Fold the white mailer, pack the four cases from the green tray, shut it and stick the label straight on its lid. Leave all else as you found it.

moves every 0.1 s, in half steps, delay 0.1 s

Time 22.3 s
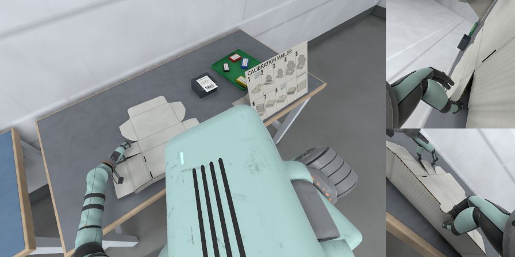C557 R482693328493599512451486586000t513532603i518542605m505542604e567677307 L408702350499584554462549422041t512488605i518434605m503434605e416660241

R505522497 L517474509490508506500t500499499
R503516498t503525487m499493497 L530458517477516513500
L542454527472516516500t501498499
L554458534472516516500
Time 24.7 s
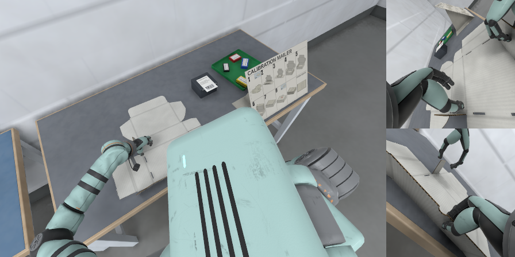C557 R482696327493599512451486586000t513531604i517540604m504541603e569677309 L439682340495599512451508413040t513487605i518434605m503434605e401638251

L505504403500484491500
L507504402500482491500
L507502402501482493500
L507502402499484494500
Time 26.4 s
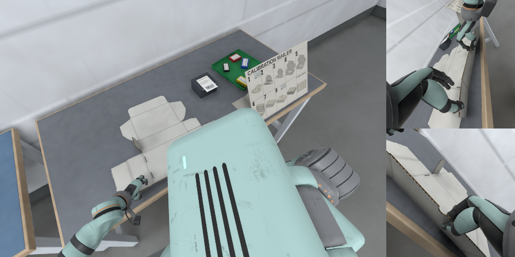C557 R483696327493599512451486586000t513531604i517540604m504541603e569677309 L441684298503599512476512404040t513487605i518434605m503434605e399634207

L492568527498510501500
L483550544498516501500
L477516557497520502500e483492560
L483490564494526501500e477478574
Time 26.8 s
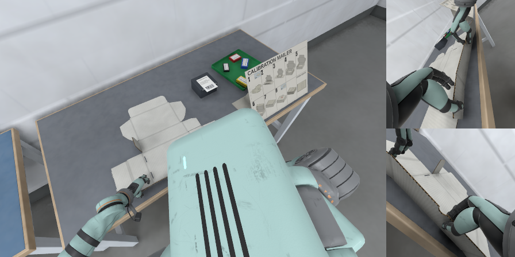C557 R483696327493599512451486586000t513531604i517540604m504541603e569677309 L439694303503599511469512406040t513487605i518434605m503434605e399638212

L496478566492532502500
R500510504 L513478564493534504500
L529482560495534503500t500499499
L543486549495534503500
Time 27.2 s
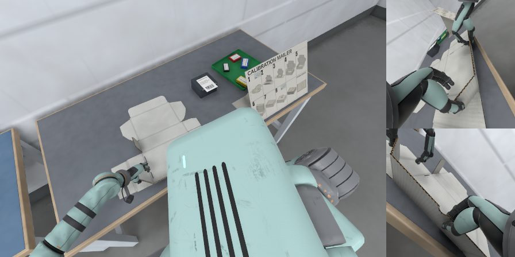C557 R482696327493599512451486586000t513531604i517540604m504541603e569677309 L439691318503600505445506416042t513488605i518434605m503434605e396633235

L555490540494534506500t500498499
L566498527494534506500t500497500
L572504515496530505500
L569510500498520501500
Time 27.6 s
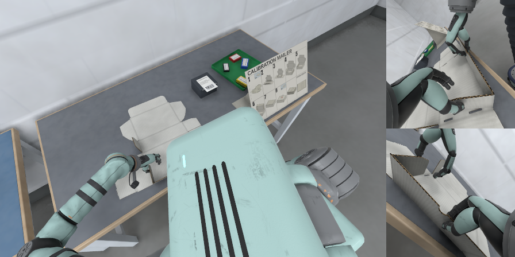C557 R482696327493599512451486586000t513531604i517540604m504541603e569677308 L449690325501600501428501431042t513488604i518434605m503434605e398634247

L563512490500512500500t500497500
L551512481
L537510479
L521506488
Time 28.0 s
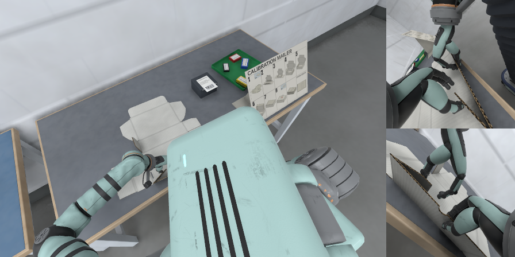C557 R482696327493599512451486586000t513531604i517540604m504541603e569677308 L463693323499600500421499439040t512487604i518434605m503434605e402638252

L505494497
L491456496
L473422492502498499500t501500500
L442432482509492495500
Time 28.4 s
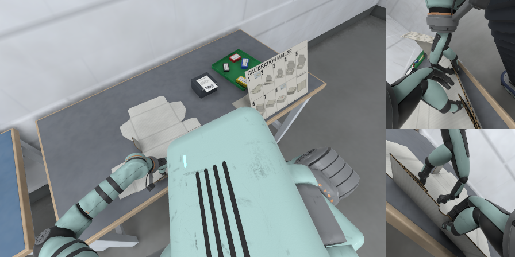C557 R482696327493599512451486586000t513531604i517540604m504541603e569677308 L464690321500600500421500439039t512485604i518434605m503434605e401637252

L413462475516488491500t501501500
L398486473521484488500
L392500471523482487500t500501500
L392506471522482490500
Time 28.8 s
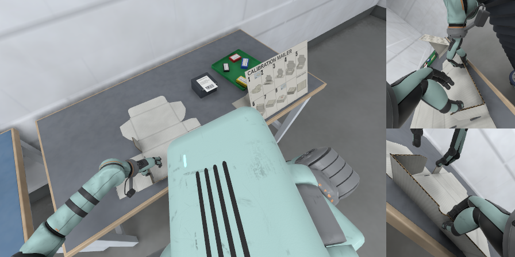C557 R482696327493599512451486586000t513531604i517540604m504541603e569677309 L448680317505599511426511433039t513486604i518434605m503434605e394629235

L393508473522482490500
L390508472522482490500e515510416
L390508472522482490500
L393512473522482490500
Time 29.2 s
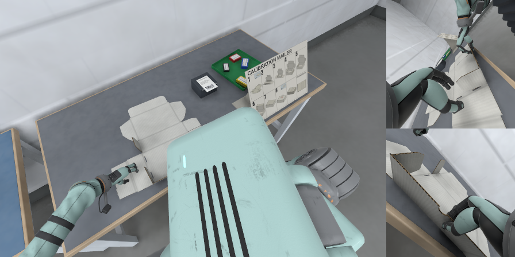C557 R482696327493599512451486586000t513531604i517540604m504541603e569677309 L425681311511595528437529428040t513486604i518434605m503434605e394627215

L401520475522484490500
L425542480521488488500
L451564486519492489500
L475578491516494491500
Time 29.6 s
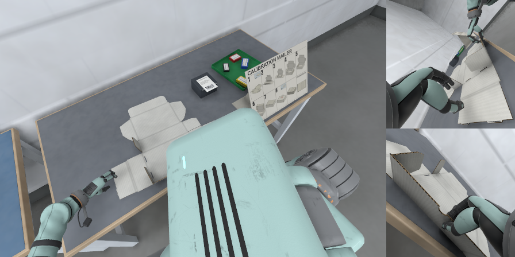C557 R482696327493599512451486586000t513531604i517540604m504541603e569677309 L405686306516588545448546428040t513486604i518434605m503434605e402639205

L488578495512496493500
L497548499507498496500e534550515
L500516500
L500502500
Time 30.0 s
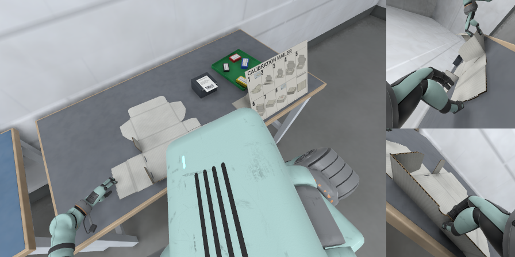C557 R482696327493599512451486586000t513531604i517540604m504541603e569677309 L401700305520582553453556432040t513486604i518434605m503434605e411653207

hold
R500506504 L501500502500500500500
R499484507
R499460510 L501498502
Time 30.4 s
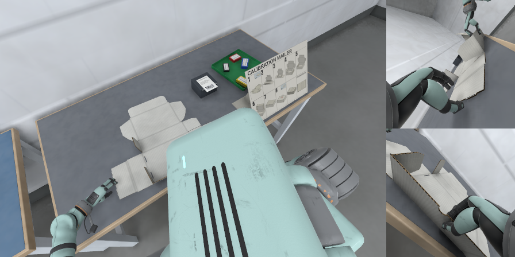C557 R482695328493599512451486586000t513531604i517541604m503541603e568677308 L401701305520582553453556432040t513486604i518434605m503434605e411654207

R498444508
R498442505e471498493 L506496499
R501462502 L519496505
R502486499 L533498514
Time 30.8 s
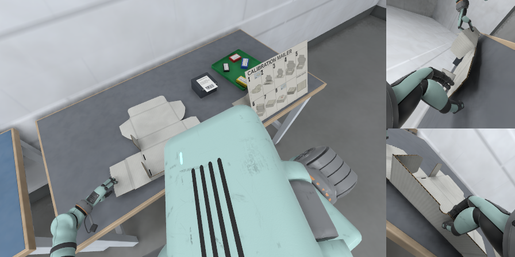C557 R481685329493599512451486586000t513531603i518541604m503541604e564677307 L402701305520582553453556432040t513486604i518434605m503434605e411654207

L539498520
R504502500 L536498519
R506530494 L522498511
R506558490 L510498501
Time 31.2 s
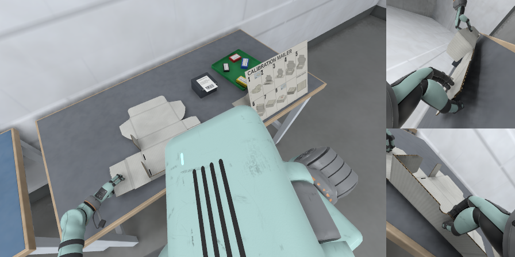C557 R482686329493599512451486586000t513531603i518541604m503541604e564677307 L409701309520582553453556431040t513487604i518434605m503434605e413656208

R506556490e527496515
R506540494 L504490500
R503522498 L512454505495500503500
L523420512491500508500e451438486
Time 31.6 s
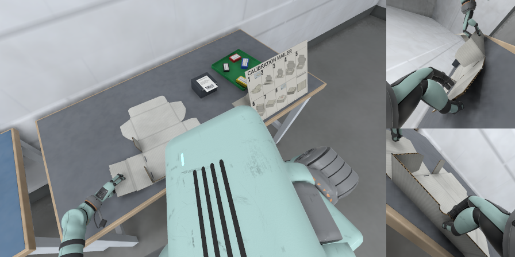C557 R482696327493599512451486586000t513531603i518541604m503541603e569677309 L410699309520583553453555431041t512487604i518434605m503434605e413656207

L534408520489500509500
L543412528486500508500
L556420535484500509500
L565430539485502511500
